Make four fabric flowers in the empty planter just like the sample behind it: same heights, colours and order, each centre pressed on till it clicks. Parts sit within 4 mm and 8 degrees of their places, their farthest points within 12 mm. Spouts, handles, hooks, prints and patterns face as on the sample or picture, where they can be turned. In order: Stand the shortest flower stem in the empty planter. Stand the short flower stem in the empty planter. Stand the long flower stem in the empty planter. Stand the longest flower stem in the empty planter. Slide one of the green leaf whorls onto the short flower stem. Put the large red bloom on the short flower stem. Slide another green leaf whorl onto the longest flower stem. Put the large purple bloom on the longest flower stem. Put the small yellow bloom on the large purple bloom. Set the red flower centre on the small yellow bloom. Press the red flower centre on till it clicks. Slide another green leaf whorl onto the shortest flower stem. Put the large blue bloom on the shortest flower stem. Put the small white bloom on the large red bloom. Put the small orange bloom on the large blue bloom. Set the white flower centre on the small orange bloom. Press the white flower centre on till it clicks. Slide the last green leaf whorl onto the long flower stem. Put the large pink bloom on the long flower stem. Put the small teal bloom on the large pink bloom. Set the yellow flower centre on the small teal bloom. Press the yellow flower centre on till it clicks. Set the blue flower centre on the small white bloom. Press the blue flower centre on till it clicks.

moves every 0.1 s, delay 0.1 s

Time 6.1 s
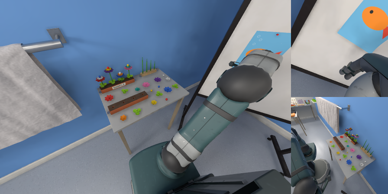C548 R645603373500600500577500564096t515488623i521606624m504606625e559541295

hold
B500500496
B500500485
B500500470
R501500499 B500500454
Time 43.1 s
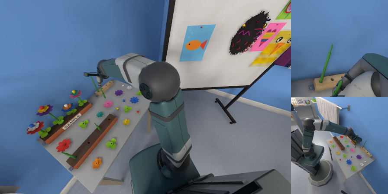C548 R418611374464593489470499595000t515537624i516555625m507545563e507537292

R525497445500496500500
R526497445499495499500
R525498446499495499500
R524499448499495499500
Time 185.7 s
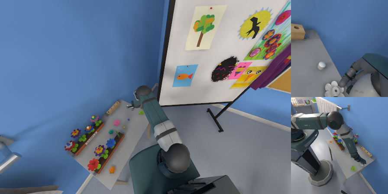C548 R459731414480598496486501599011t518528607i517565607m507543574e495604347

hold
hold
hold
R499502505
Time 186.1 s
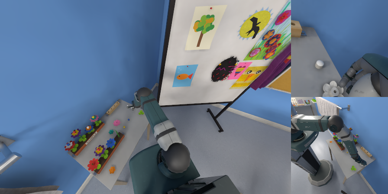C548 R459733416480598497486500599011t518528607i517565607m507543574e496607348

R499505509500501500500
R499509509
R500510507
R500509504
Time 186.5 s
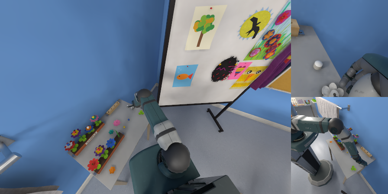C548 R459736419480598497487500599011t518528607i517565607m507543574e496610348

R500508502
R500507500
R500505500
hold
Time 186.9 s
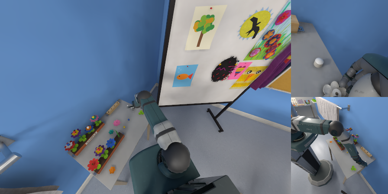C548 R459739420480598497487500599011t518528607i517565607m507543574e496614348

hold
R500500500
hold
Rt500505499i501496500
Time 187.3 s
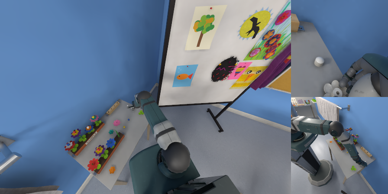C548 R459739420480598497487500599011t518528607i517565607m507543574e496615348

hold
Ri501496501
Ri500496500
Rt500501500i500495500
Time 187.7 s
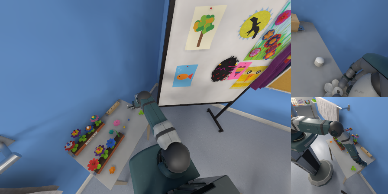C548 R459739420480598497487500599005t518533606i518562608m507543574e496615348

Rt500498500i500499499
Rt500500499i500499499m500500499
Rt500502498i500498498m500500497
R500499500t500502499i500498499
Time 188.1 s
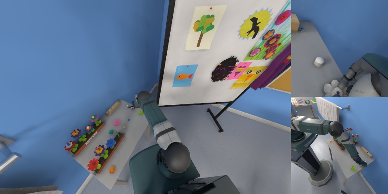C548 R459739420480598497487500599005t518532606i518560607m507543573e496615348

R500494499t500503499i500497499m500500497
R499487497m500500497
R493480486500498500500m500500497
R486475473500496500500i500496499m500500497
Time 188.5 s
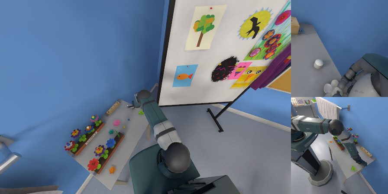C548 R459736419479598497487500599003t518533606i518560607m507544569e496612348

R481472461500494500500m500500497
R479471456500493500500
R478471453500492500500i501496498m500501498
R477472451499492500500
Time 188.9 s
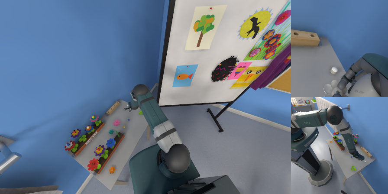C548 R452725403480598496478499598003t518533606i518560608m507544566e491597344

R476472450499492500500
R476473450499491500500
R476474450500490500500
R476474450499490500500
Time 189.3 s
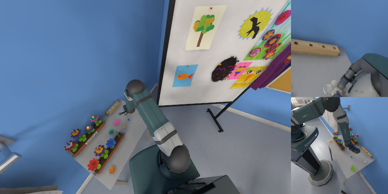C548 R443713383480598494467499594004t518533606i518560608m507545565e485582335

R476475449499490500500
R476475448499490500500
R477476448499489500500
R477476448500489500500
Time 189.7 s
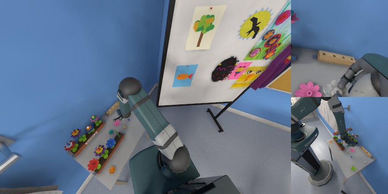C548 R434703363482598491454500589004t518533606i518560608m507545565e481571324

R477477448500488500500
R477477447499488500500
R477478446499488500500
R478479446499488500500
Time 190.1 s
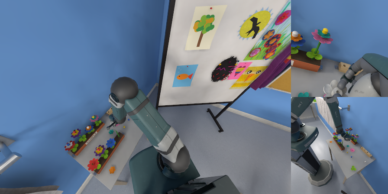C548 R426693342484598488440500580004t518533606i518560608m507545565e479561311

R478480446499487500500
R477481445500487500500
R478483444500486500500
R478485443499486500500
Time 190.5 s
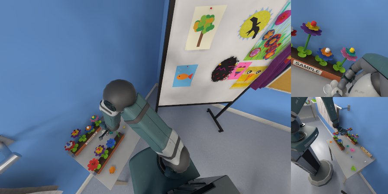C548 R417685321486598485426500568004t518533606i518560608m507545565e478554298

R478488442499486500500
R478492442499486500500
R479499442499486500500
R480507443499487500500
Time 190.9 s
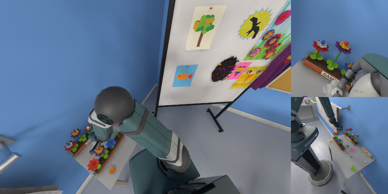C548 R409681298490598483415500552004t518533606i518560608m507545565e477550286

R484520451499489501500
R488530463500492501500
R493531478500495500500
R496524490
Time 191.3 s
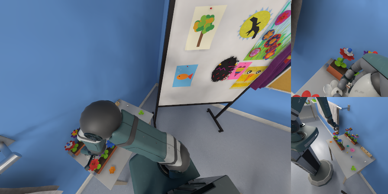C548 R403690281492598481408500539004t518533606i518560608m507545565e470556279

R499513496
R501505499
hold
R500500500
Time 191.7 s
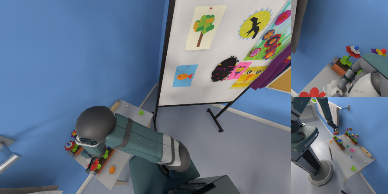C548 R403695279492598481408500538004t518533606i518560608m507545565e465561278

R500500499
R503501494500499500500
R505504489499499500500
R506507487499499501500
R505509489499499501500
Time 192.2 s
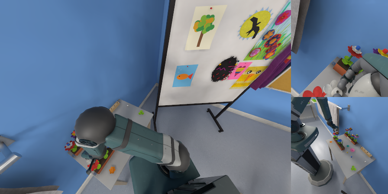C548 R404695277492598480407500537004t518533606i518560608m507545565e464561277

R503508493
R501506497
R500504499
R500505500
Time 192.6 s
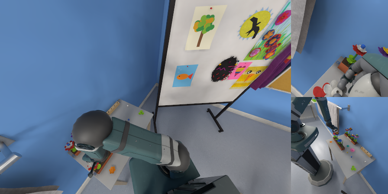C548 R405699274492597479407500537004t518533606i518560608m507545565e462564276

R501507500
R501510500
R500511500
R500511500
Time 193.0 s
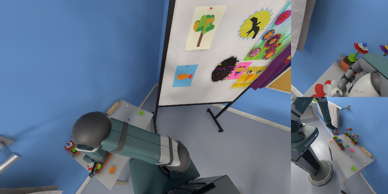C548 R405701274492597479407500537004t518533606i518560608m507545565e460566276

R500507500
hold
hold
Rt500502499i500497499m500500499
